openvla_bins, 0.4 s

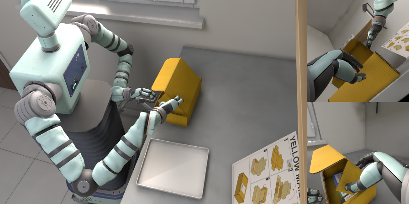R 66 -5 1061, 2 -21 98, 93 -35 -10, 55, tips 13 5 105, 18 72 106, 4 73 105. L 0 -10 1187, 92 40 -2, -22 54 81, 13, tips 13 -27 105, 18 -54 106, 3 -51 105. Base. Camera 952, -9 -65 -76

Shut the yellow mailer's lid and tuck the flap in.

128 127 127 128 128 128 168 128 128 128 128 129 128 128 127 128 109 97 106 130 76 118 37 128 128 128 128 131 127 128 128 128 128 128 128
